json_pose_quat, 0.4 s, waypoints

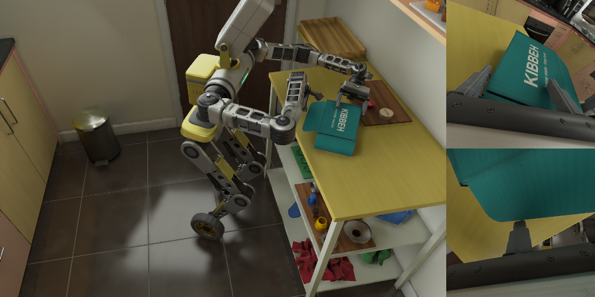R 366 83 55, 18 34 -92, 0 -94 -35, 0. L 554 102 85, 0 -94 -34, -97 -8 22, 100. Base. Camera 491 -1145 1043, -28 64 -72, 93 36 -4
{"right": {"position": [0.366, 0.083, 0.055], "rotation": [0.174, -0.981, 0.017, -0.087], "gripper": 0.000}, "left": {"position": [0.554, 0.102, 0.085], "rotation": [0.453, 0.643, -0.505, 0.355], "gripper": 0.100}, "base": [0.000, 0.000, 0.000]}

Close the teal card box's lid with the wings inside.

{"right": {"position": [0.361, 0.083, 0.055], "rotation": [0.174, -0.981, 0.017, -0.086]}, "left": {"position": [0.554, 0.102, 0.084], "rotation": [0.451, 0.643, -0.506, 0.356]}}
